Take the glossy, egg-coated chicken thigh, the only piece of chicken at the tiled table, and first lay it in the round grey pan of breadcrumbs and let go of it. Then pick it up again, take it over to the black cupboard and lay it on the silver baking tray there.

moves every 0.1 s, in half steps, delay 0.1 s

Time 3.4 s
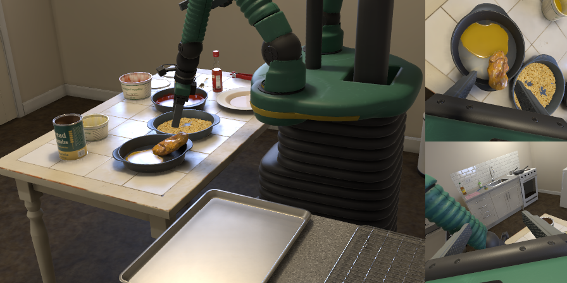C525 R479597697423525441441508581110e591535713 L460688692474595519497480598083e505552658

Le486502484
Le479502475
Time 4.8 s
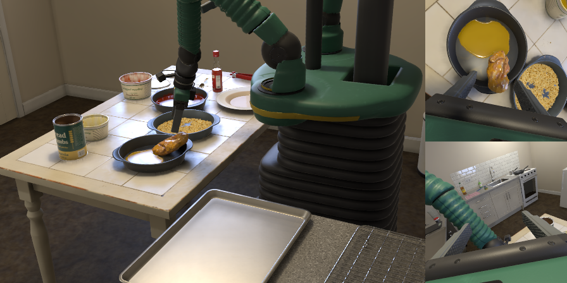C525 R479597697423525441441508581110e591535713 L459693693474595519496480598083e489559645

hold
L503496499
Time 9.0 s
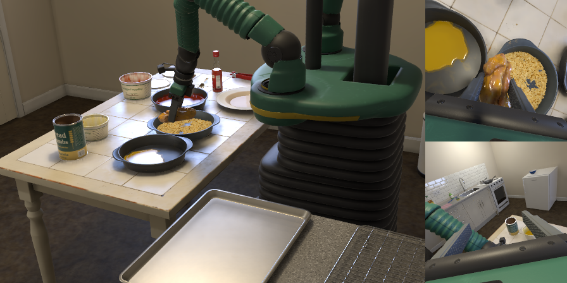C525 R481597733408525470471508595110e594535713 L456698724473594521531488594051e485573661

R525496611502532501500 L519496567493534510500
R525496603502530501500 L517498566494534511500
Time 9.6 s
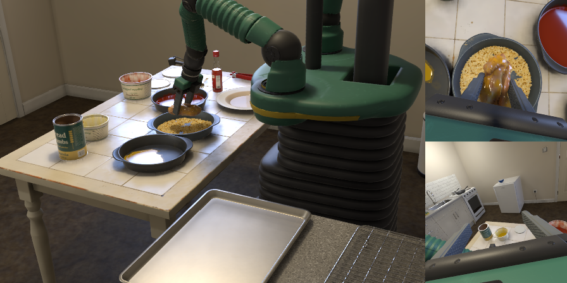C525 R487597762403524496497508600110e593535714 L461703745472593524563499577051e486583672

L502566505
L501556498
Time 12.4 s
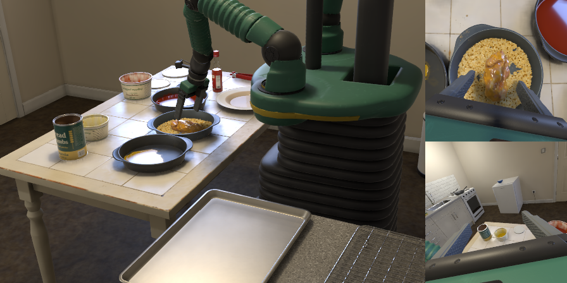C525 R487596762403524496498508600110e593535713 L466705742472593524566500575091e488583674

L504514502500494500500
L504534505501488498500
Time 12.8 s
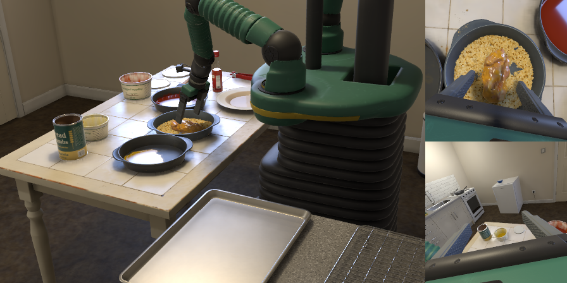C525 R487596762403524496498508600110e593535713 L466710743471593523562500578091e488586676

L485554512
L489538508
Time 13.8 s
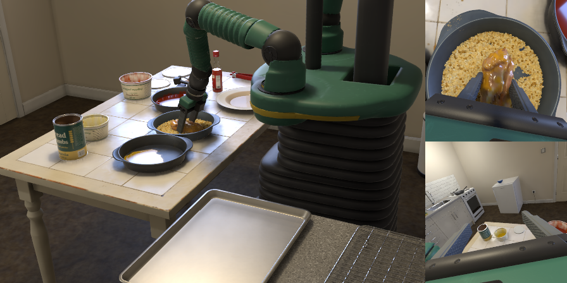C525 R487596762403524496498508600110e593535713 L463721746471593523561500579052e487597680

L502498496
L502494496
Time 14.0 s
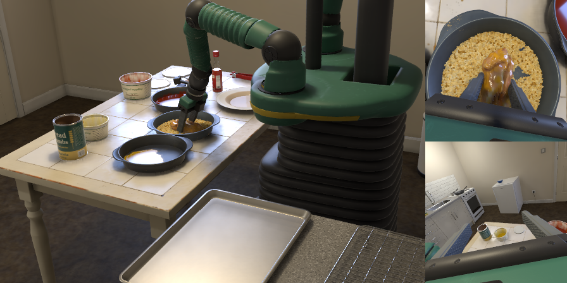C525 R487596762403524496498508600110e593535713 L463721746471593523561500579051e487597680

L501480498
L501460498
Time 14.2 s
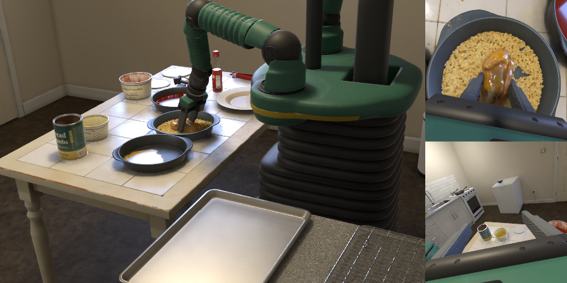C525 R487596762403524496498508600110e593535713 L463720746471593523561500579051e487597680

L501442494
L501430489
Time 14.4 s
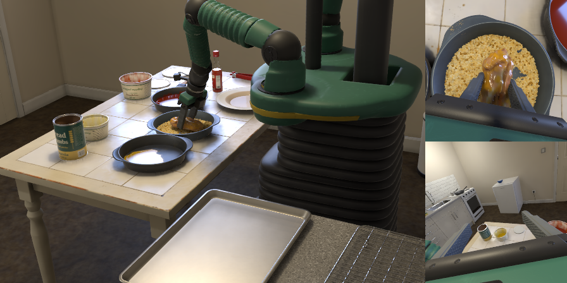C525 R487596762403524496498508600110e593535713 L463716746471593523561500579051e487594679

L504426480
L505430473
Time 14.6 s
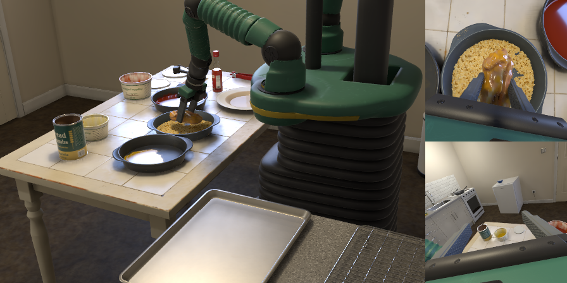C525 R487596762403524496498508600110e593535713 L463708745470593523561500579051e487589677

L504446471
L504462475
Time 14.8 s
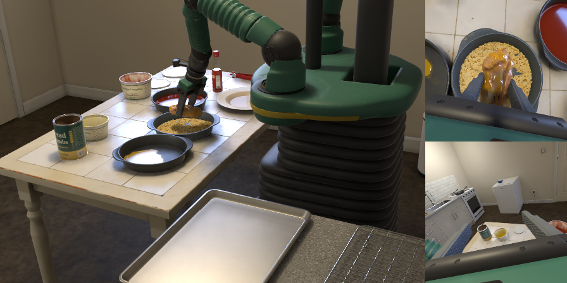C525 R487596762403524496498508600110e593535713 L464701742470593523561500579051e487582673

L501480485
hold
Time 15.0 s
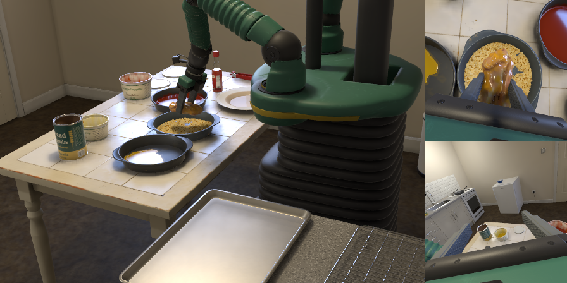C525 R487596762403524496498508600110e593535713 L464698740471593523561500579051e488578671

L501496498
hold
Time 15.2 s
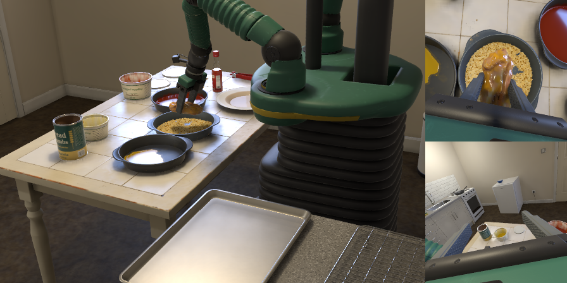C525 R487596762403524496498508600110e593535713 L464698740471593523561500579051e488578670

hold
hold
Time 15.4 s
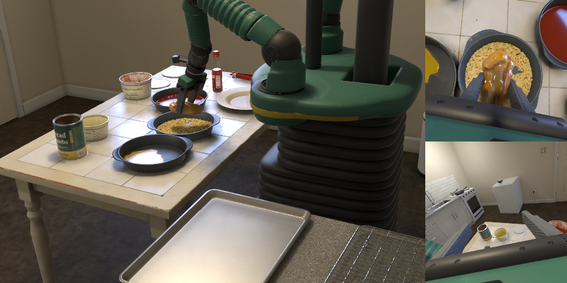C525 R487596762403524496498508600110e593535713 L464698740471593523561500579051e488578670

hold
L492488476500496500500
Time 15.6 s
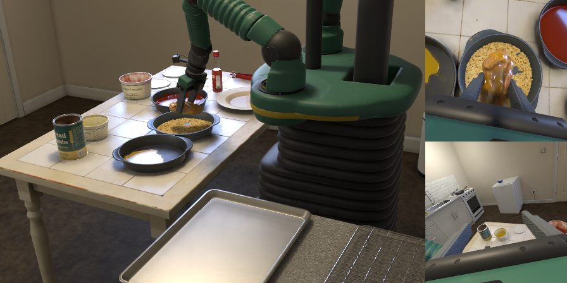C525 R487596762403524496498508600110e593535713 L464698740471593523561500579051e488578670

L484480449500490500500
L476472422500484500500
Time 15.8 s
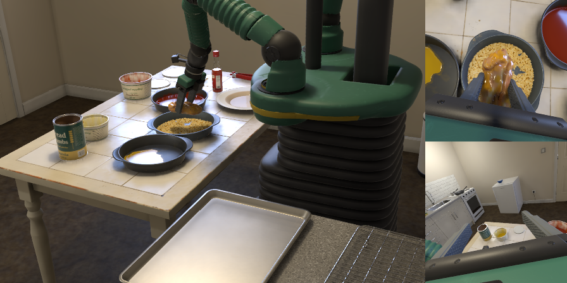C525 R487596762403524496498508600110e593535713 L463697737470593522559500581051e488577669

L472468404500480500500
L468466393500478500500
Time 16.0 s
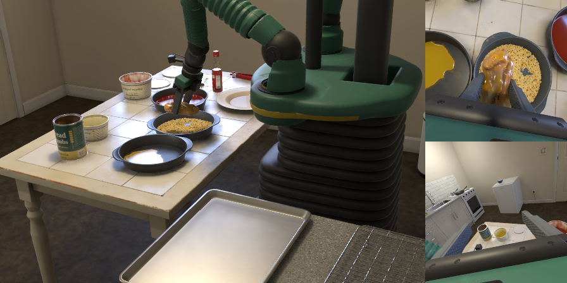C525 R487596762403524496498508600110e593535713 L460694728469593520554500584051e488572665

L468466393500478500500
L467464392498476499500
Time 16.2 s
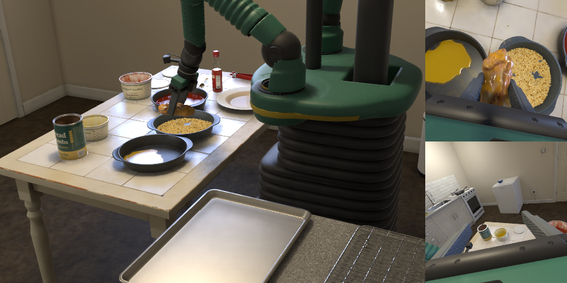C525 R487596762403524496498508600110e593535713 L456691717467593518547499588051e488567659

L467464392498476499500
L468466393500478500500
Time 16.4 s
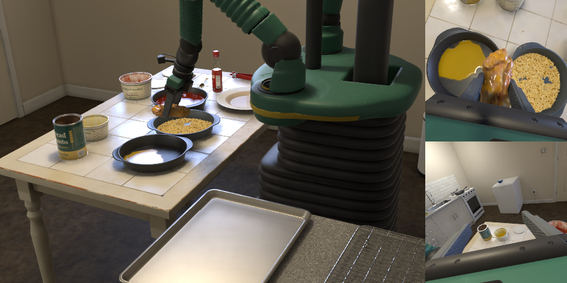C525 R487596762403524496498508600110e593535713 L453687706466593515539499592051e490562653

L468466393500478500500
L468464393499478497500
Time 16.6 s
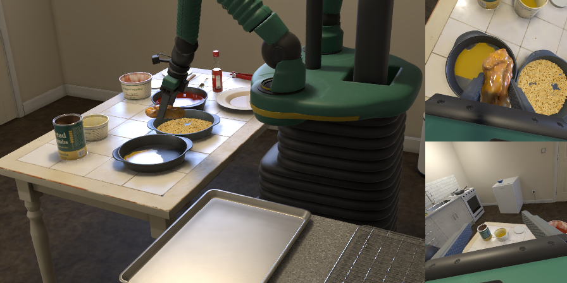C525 R487596762403524496498508600110e593535713 L449684694465593513532499595051e492557647

L468464393498478499500
L468466393500476500500
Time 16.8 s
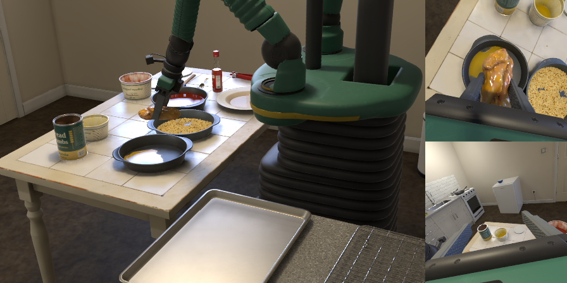C525 R487596762403524496498508600110e593535713 L445680683464593510524499597051e494553641

L469466391500476500500
L474466391498476499500
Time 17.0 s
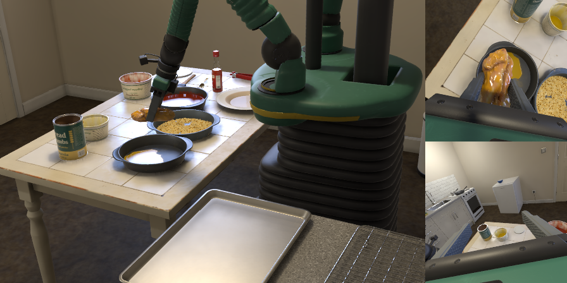C525 R487596762403524496498508600110e593535713 L442677672464593507515498599051e497550636

L476466390498478499500
L481468390500478500500
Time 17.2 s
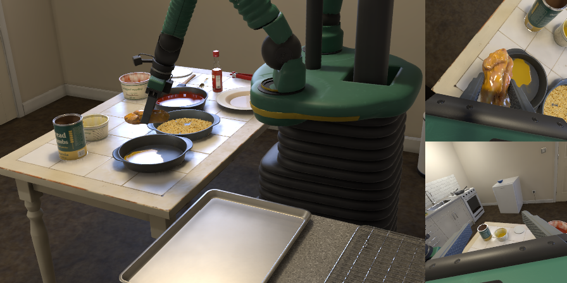C525 R487596762403524496498508600110e593535713 L439674660464593503506499600051e500548630

L486470389500476500500
L492470387500474500500
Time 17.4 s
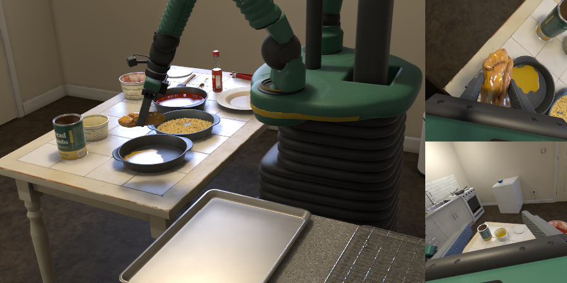C525 R487596761403524496498508600110e593535713 L437671648463593501498498600051e503546624

L496472387498474499500
L502474388498476499500
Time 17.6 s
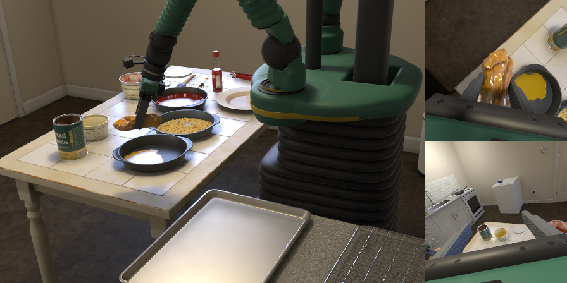C525 R487596761403524496498508600110e593535713 L436668636464593497488498599051e506544620

L507474388500476500500
L512478387500474500500
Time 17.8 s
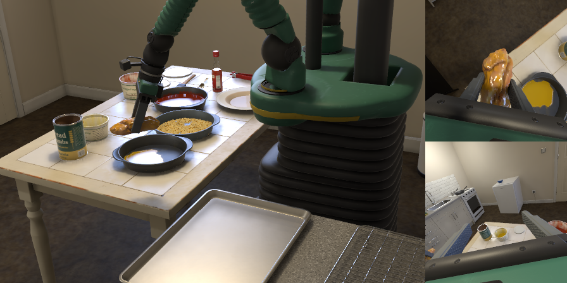C525 R487596761403524496498508600110e593535714 L436666624464593494480499598051e509543616

R504498500500502500500 L520480386497474501500
L526480387497474501500
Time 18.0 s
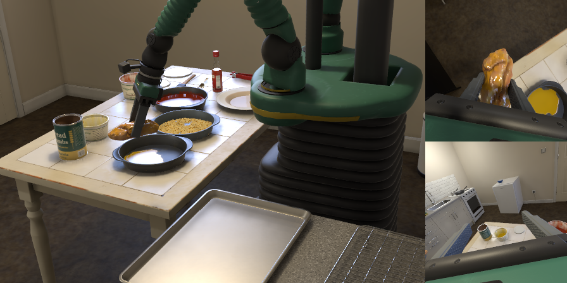C525 R487596761403524496498508600110e593535714 L437664612465593491470498595051e513543612

L529482389500474500500
L535484392500474500500
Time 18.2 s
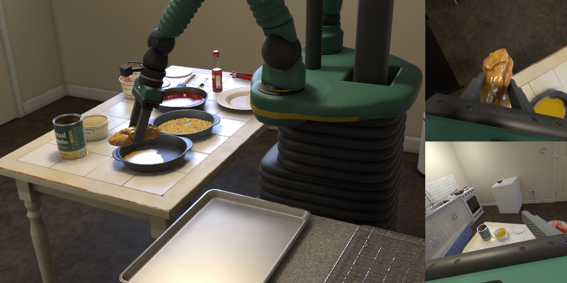C525 R487596761403524497498508600110e594535713 L440663600466593487461499592051e516542610

L539486392498476499500
L545490393498476499500
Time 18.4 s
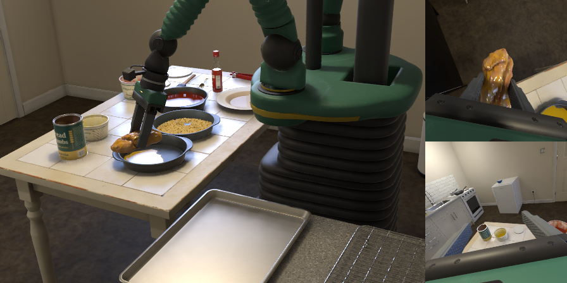C525 R487596761403524497498508600110e594535713 L443661588468593484453498588051e519542607

L551492396500476500500
L556492398500476500500
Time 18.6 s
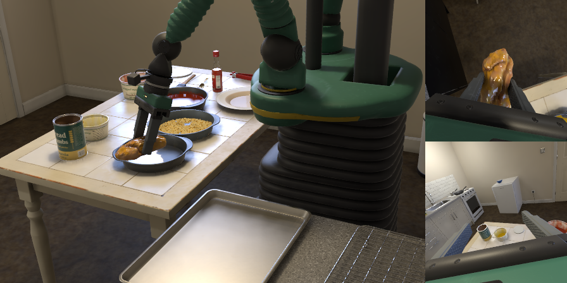C525 R487596761403524497498508600110e593535713 L448661576470593482445499584051e522542604

L558494399498476499500
L560496403498476499500
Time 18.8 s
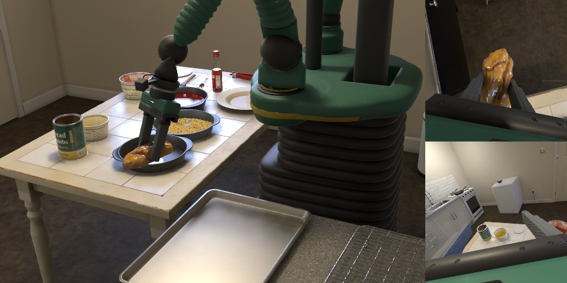C525 R487596761403524497498508600110e593535713 L454661565471594479438498578051e524542601

L564496405498476499500
L567496404498476499500
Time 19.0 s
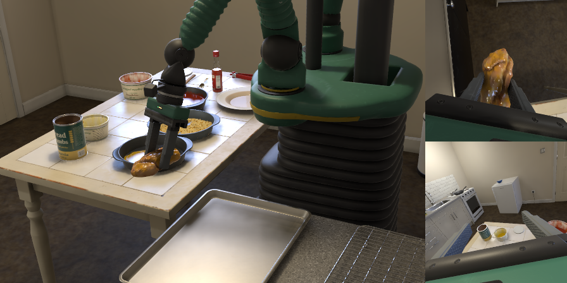C525 R487596761403524497498508600110e593535713 L460661555474594477431499573051e527542599

L567498404500476500500
L567498404500478500500
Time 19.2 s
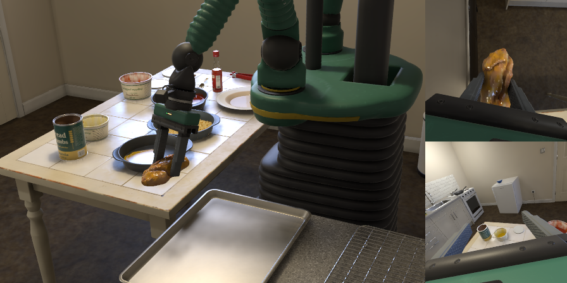C525 R487596761403524497498508600110e593535713 L467661544476594474425499566051e529543596

L566498406498478499500
L564498405497476501500
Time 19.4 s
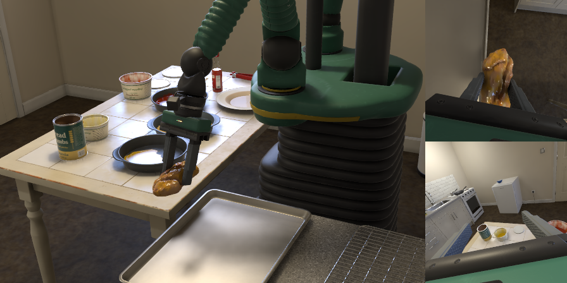C525 R487596761403524497498508600110e593535713 L474662534478594473420499560051e532545592

L563498407497476501500
L565498407498478499500
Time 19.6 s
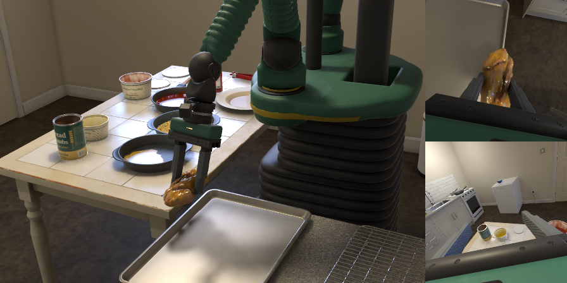C525 R487596761403524497498508600110e593535713 L480662524481594471415499553051e534546588

L564502409498478499500
L560510416498478499500
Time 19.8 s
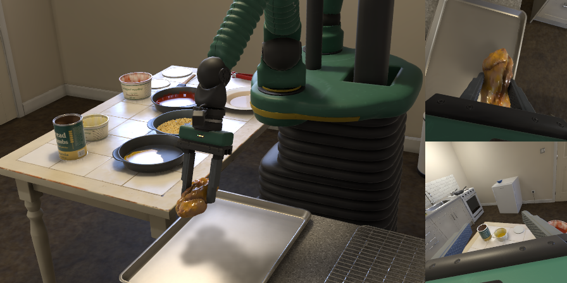C525 R487596761403524497498508600110e593535713 L487662513483594469411499546051e536549584

L551520425498482499500
L536528449498488499500
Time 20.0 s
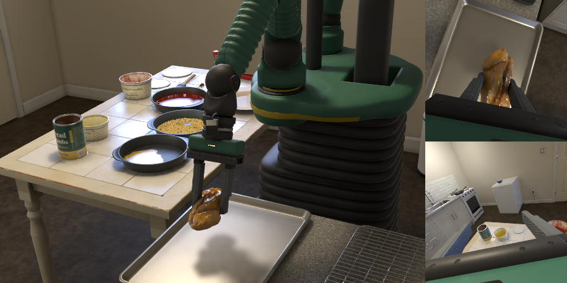C525 R487596761403524497498508600110e593535713 L493664505486594468408499539051e537552579

R501498503 L521532473497494501500
L507518490
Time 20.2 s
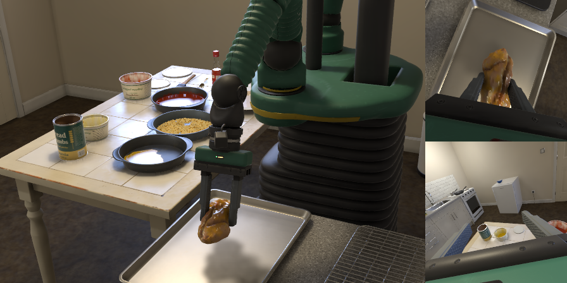C525 R487596761403524497498507600110e593535713 L496668499488594468406500535051e538556575

L502502501
hold
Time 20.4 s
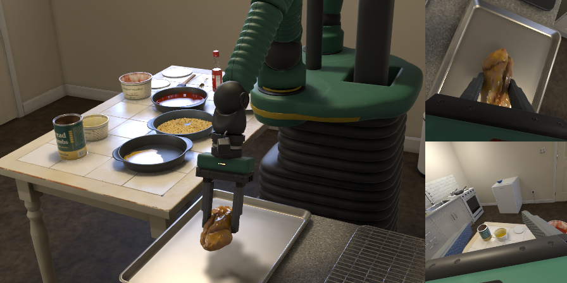C525 R487596761403524497498507600110e593535713 L496670498487594467406499535051e538557573

hold
hold
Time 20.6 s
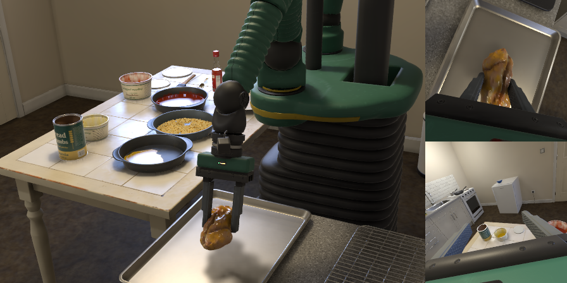C525 R487596761403524497498508600110e593535713 L497670499487594467406500535051e537557573

hold
L500496504500498500500
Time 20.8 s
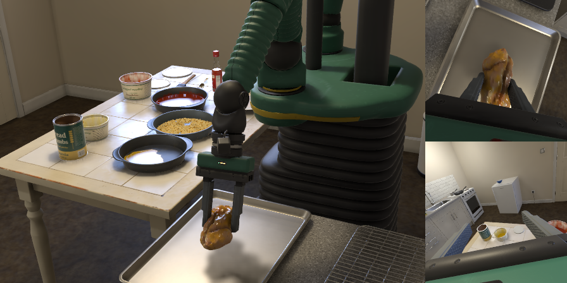C525 R487596761403524497498508600110e593535713 L497670499487594467406500535051e537557573

hold
L500494504500500500500
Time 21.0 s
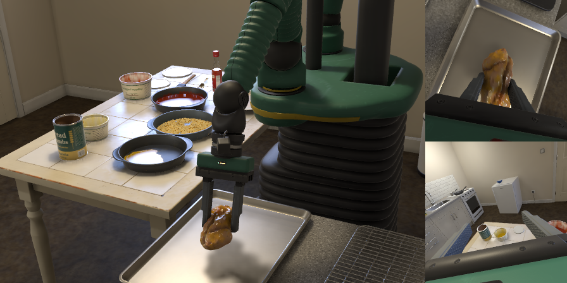C525 R487596761403524497498508600110e593535713 L496670499488594467406500534051e537557573

hold
hold
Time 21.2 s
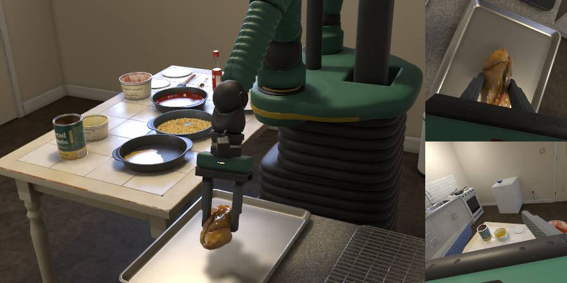C525 R487596761403524497498508600110e593535713 L496670499488594467406500534051e537557573

hold
hold
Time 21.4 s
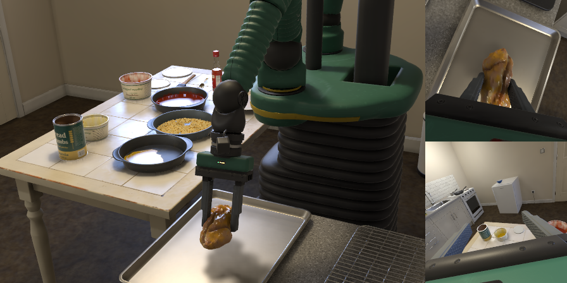C525 R487596761403524497498508600110e593535713 L496670499488594467406500534051e537557574

hold
L501514503
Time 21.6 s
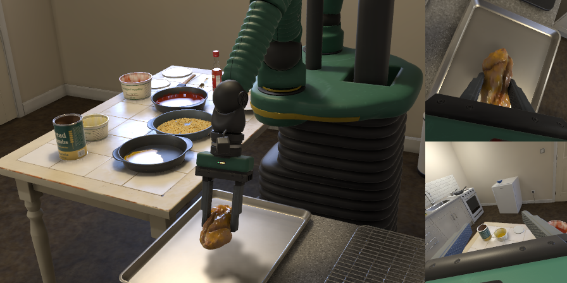C525 R487596761403524497498508600110e593535713 L496670499488594467406500534051e537557573

L503532504
L501538503
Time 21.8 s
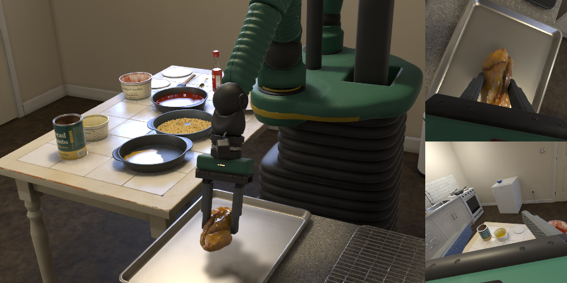C525 R487596761403524497498508600110e593535713 L496673499488594467406500534051e537557573

L502534501
L502526501
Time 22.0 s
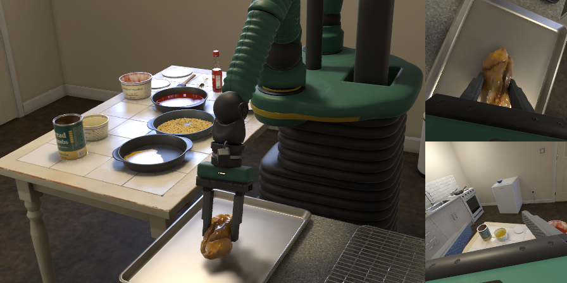C525 R487596761403524497498508600110e593535713 L496677499488594467406500534051e536559571

L501518503500500500540
L501506503500500500540
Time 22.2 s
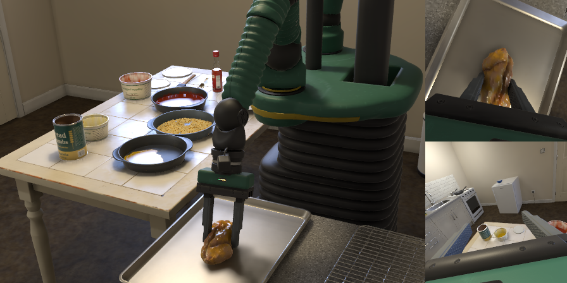C525 R487596761403524497498508600110e593535713 L496680499488594467406500534052e535561570

L501500503500500500531
hold
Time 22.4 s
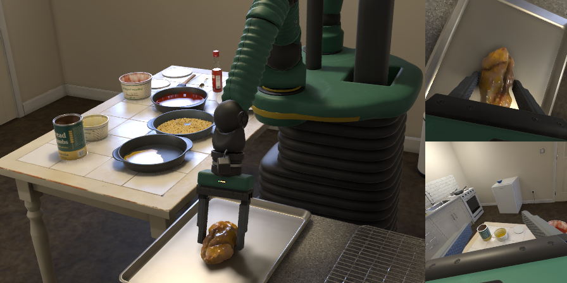C525 R487596761403524497498508600110e593535713 L496681499488594467406500534081e534562569

hold
hold
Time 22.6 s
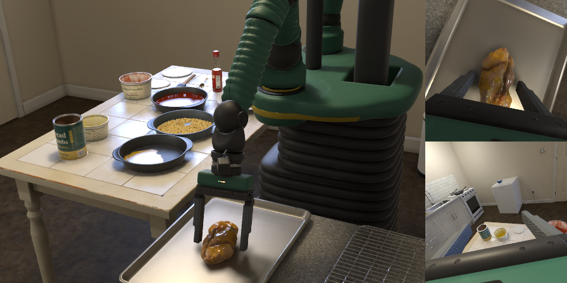C525 R487596761403524497498508600110e593535713 L496681499488594467406500534091e534562569

hold
hold
